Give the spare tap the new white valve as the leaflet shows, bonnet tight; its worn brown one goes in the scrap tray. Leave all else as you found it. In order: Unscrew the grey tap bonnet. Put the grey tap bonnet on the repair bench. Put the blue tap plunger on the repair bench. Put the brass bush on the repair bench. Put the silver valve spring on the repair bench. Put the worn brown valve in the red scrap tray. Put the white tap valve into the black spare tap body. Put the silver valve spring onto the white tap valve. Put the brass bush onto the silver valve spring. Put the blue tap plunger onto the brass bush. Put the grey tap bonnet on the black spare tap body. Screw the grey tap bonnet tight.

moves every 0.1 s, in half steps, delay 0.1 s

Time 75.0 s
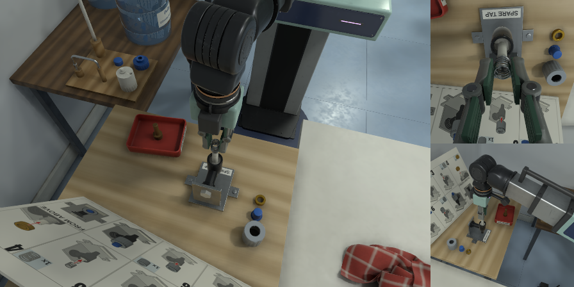C557 R499612320500600500596500472019e510559342

R500508500
R500516500
R500528500
R500534500
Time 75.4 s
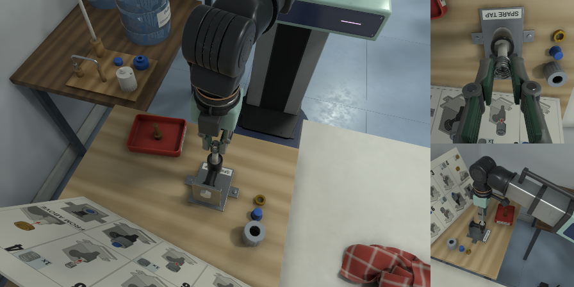C557 R499614320500600500596500472019e510560342

R500538500
R500538500
R500536500
R501530502
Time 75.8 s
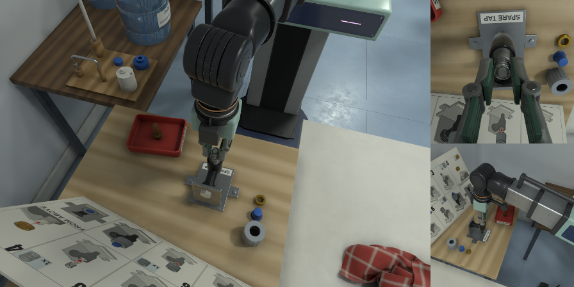C557 R499620320500600500596500472019e510565342

R500518500
hold
hold
hold
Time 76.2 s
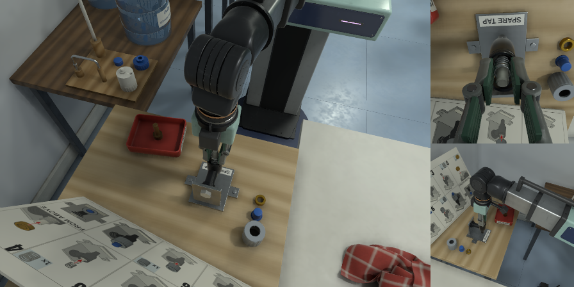C557 R499624320500600500596500472019e510568343

R500500500500500500515
hold
hold
hold
R500494500
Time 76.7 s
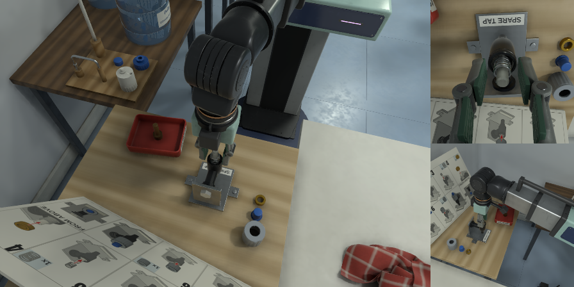C557 R499624320500600500596500472034e510568343

R500484500
R500470500
R500456500
R510450494500500500503
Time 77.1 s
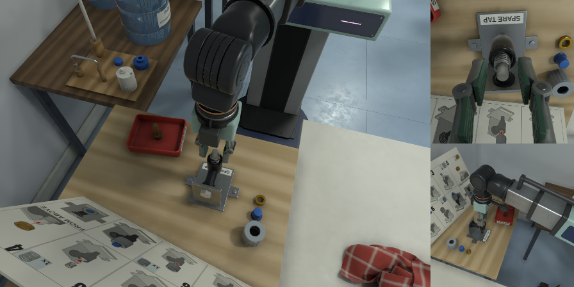C557 R499621320500600500596500472034e510566343

R531452486
R555468471500500500504
R576488460
R588516455
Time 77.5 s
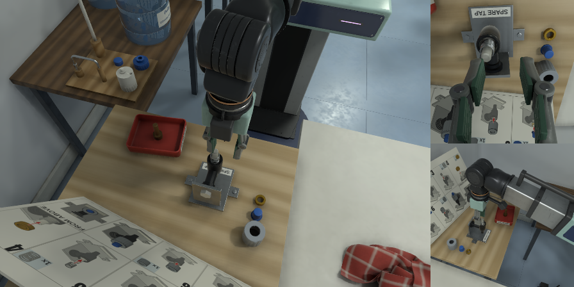C557 R505613317500600500596500472038e514560341

R589542454
R579566461
R562584467499500498503
R543598478
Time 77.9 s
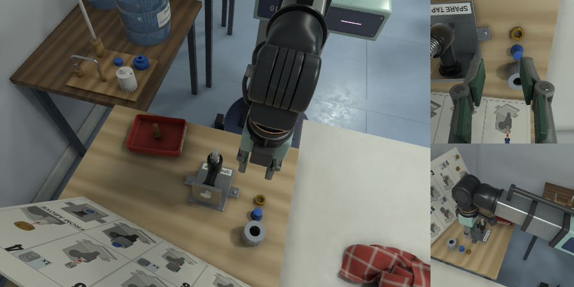C557 R520621310499600500596501471040e526564334

R527602486
R515596493
R505584497500500500500
R502562499
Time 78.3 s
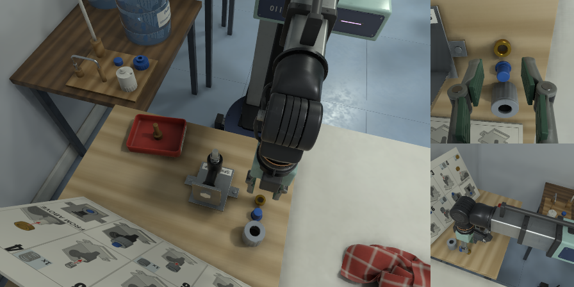C557 R524636307500600500596500471041e531579331

R500536500
hold
hold
hold
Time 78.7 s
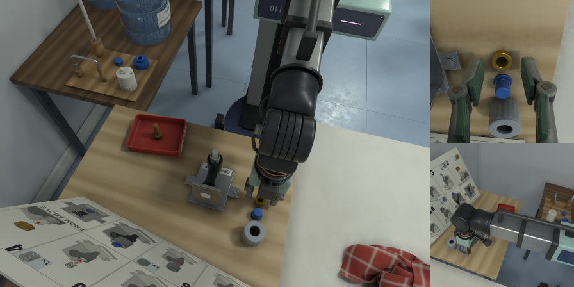C557 R524645307500600500596500471041e531586331

R500504500
R498512501
R498520501
R500522500
R500518500
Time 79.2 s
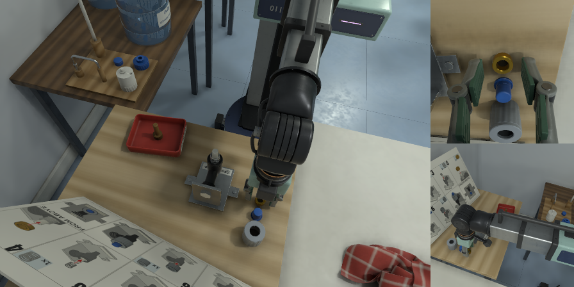C557 R524647307500600500596500471041e531587331

hold
hold
R500500500500500500481
hold
hold
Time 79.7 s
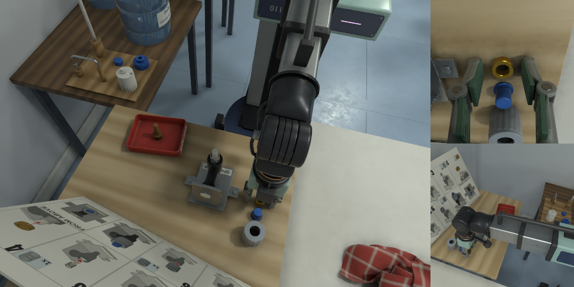C557 R524648307500600500596500471041e531589331

hold
hold
hold
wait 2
R500476500
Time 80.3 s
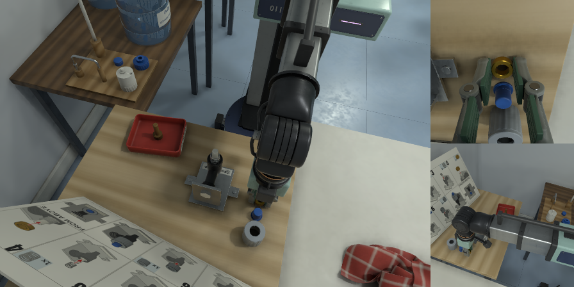C557 R524648307500600500596500471023e531589331

R500448500
R497414502
R493394504
R480380510
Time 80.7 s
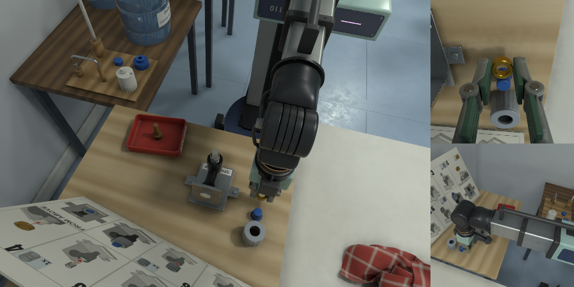C557 R524639307500600500596500471023e531583331

R468376517
R454390524
R445412529
R439438531
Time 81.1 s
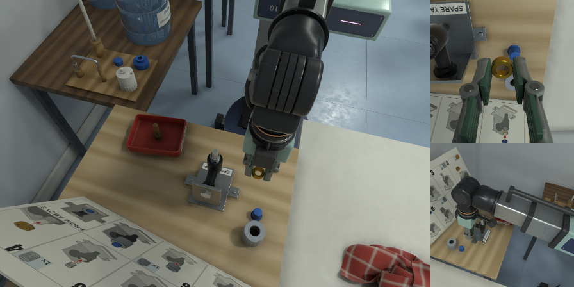C557 R518618310500600500596500471023e527565333

R437458532
R436476533
R437488532
R442504531
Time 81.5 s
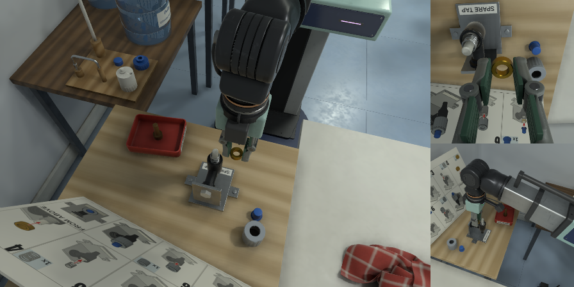C557 R509611315500600500596500471023e518558338

R449516527
R467522518
R484518508
R495512503
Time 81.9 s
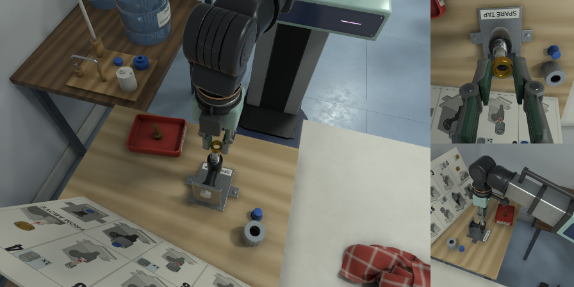C557 R499613320500600500596500471023e510559342

hold
hold
hold
R502506499
R502514499
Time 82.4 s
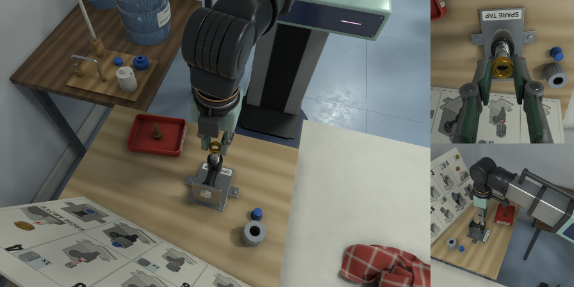C557 R499614320500600500596500471023e510561343

R502522499
R500524500
R500522500
R500520500
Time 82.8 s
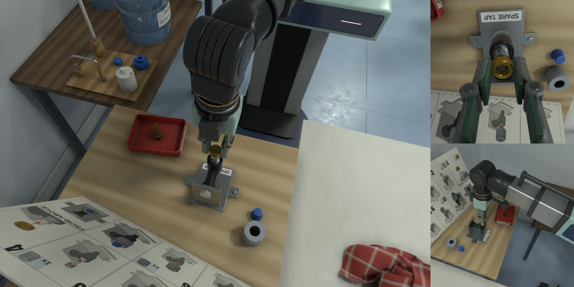C557 R499618320500600500596500471023e510563342

R500514500
hold
hold
hold
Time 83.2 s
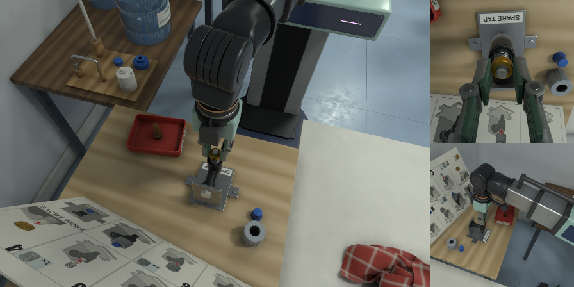C557 R499620320500600500596500471023e510565342

R500500500500500500515
hold
hold
hold
hold
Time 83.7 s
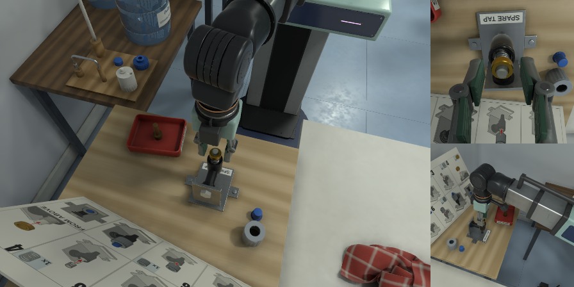C557 R499620320500600500596500471038e510565343

hold
R500490500
R500474500
R508462490
R523458476
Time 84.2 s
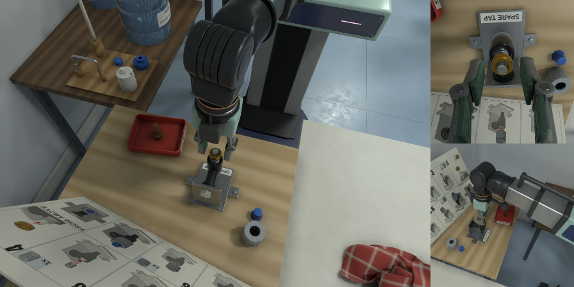C557 R499618320500600500596500471038e510564343

R544468457
R561484443
R571506433500500500497
R575526428500500500497
